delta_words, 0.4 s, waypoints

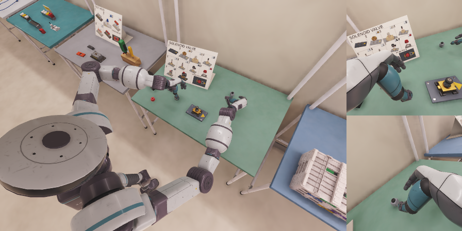R 373 1068 717, -1 58 82, 100 0 1, 28, tips 21 25 153, 22 91 155, 9 54 93. L -39 1007 749, 25 96 -11, -44 1 -90, 79, tips 22 -11 153, 34 -112 155, 9 -109 154. Base. Camera 1996, -8 87 48, 100 9 0

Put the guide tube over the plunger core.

R right 0 open 1t500500500i499500500m500500500 L left 34 down 25 away 40 tipaway 8 cw 13 tipleft 12 close 29t500489500i500518500m500515500 B500500500
